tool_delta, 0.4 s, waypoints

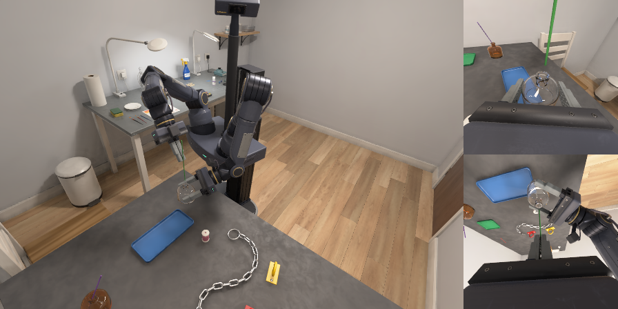R -151 490 636, 42 80 -43, 72 0 70, 2. L -148 647 623, -87 34 -35, -38 -1 93, 69. Base. Camera 774, 4 59 81, 100 -6 0

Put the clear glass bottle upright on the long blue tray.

R516499523500500500498 L499500499501499500490 B500500500
